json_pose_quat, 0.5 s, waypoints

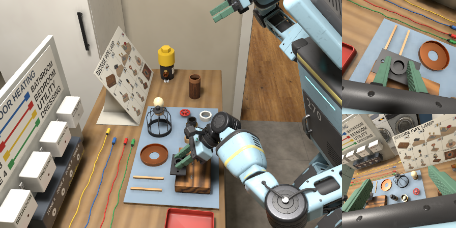R 363 -391 447, 87 -4 -50, -17 -96 -21, 110. L 570 -23 113, 71 -7 -70, -9 -100 0, 31. Base. Camera 680 700 927, -10 -76 -64, -99 16 -4
{"right": {"position": [0.363, -0.391, 0.447], "rotation": [0.051, -0.856, 0.127, -0.499], "gripper": 0.110}, "left": {"position": [0.570, -0.023, 0.113], "rotation": [0.020, 0.922, -0.041, 0.386], "gripper": 0.031}, "base": [0.000, 0.000, 0.000]}

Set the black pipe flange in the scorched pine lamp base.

{"left": {"position": [0.526, -0.021, 0.102], "rotation": [0.019, 0.922, -0.041, 0.384], "gripper": 0.019}}
